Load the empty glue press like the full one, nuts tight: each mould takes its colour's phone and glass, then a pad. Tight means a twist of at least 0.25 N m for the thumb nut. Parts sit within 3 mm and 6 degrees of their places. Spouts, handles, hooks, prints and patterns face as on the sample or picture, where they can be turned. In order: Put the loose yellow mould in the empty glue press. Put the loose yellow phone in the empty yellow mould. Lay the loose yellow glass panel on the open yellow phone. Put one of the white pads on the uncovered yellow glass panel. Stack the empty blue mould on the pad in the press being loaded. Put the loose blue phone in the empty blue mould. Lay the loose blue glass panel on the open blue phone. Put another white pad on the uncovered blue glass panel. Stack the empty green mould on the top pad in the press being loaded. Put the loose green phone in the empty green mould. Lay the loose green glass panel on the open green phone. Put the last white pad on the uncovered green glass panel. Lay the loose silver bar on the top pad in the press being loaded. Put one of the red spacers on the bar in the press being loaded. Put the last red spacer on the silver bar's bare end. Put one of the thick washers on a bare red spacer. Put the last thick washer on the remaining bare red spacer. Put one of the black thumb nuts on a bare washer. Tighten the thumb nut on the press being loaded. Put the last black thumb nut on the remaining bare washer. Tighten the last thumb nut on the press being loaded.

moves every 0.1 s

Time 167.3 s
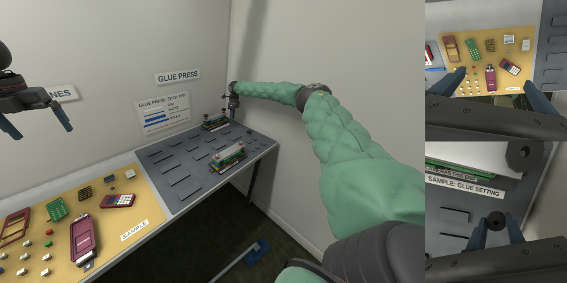C536 R535622492500600500535500594034e595549383 L370563344500600500593500538110e310534236

R486481447500459500500e530492489
R485488445499457500500e526495489
R484491443499455500500e524497489
R484491443499455500500e521498490
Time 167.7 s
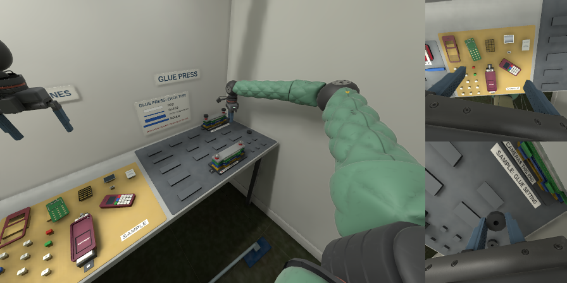C536 R528618470500600501475499597034e611545376 L370563345500600500593500538110e309534236

R484491444499456500500e518500491
R484491443499455500500e515499492
R484491443499455500500e514500492
R484491442499454500500e512500493
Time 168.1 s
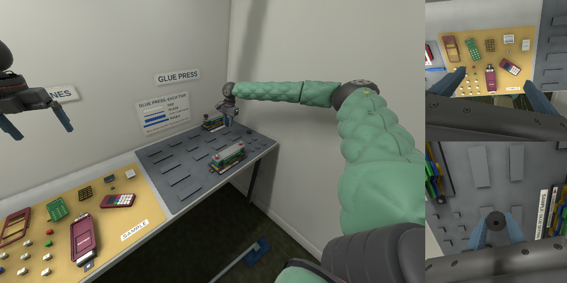C536 R522615447500600501422500562034e621543370 L370564345500600500593500538110e309534236

R484491443499455500500e510500494
R485491443499456500500e508500495
R484491442499455500500e506499496
R484491443499455500500
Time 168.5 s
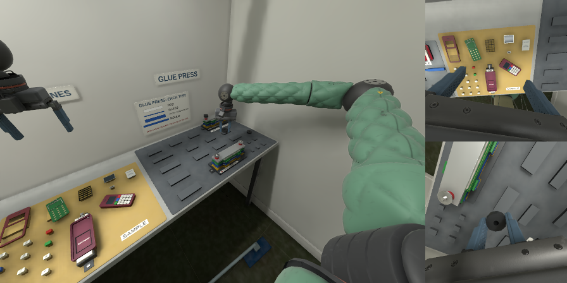C536 R515611424501600500400500504034e627542367 L370563345500600500593500537110e309534237

R484491444499456500500
R484491443499455500500e501501500
R484491443499455501500e498498501
R484491445499456501500e497497502
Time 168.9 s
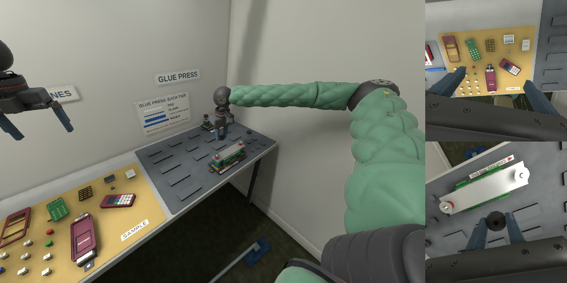C536 R508608401500600500418500442034e629542365 L370564345500600500593500537110e309534237

R485492447500459500500e494498504
R487493452500463500500e492498505
R490495465499472500500
R494497478499483500500
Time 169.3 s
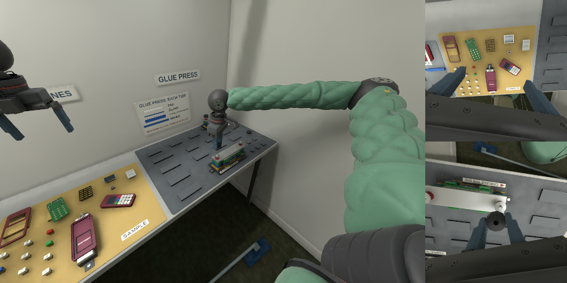C536 R504606385500600500454500411034e628540366 L370564345500600500593500538110e309534237

R497499488499492500500
R500499496500497500500
hold
hold
hold
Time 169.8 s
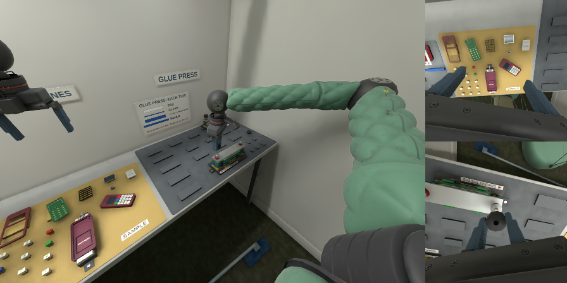C536 R503606383500600500458500409034e628541366 L370564345500600500593500538110e309534237

hold
hold
R501499499
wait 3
R500505499
R500511499
R501516499
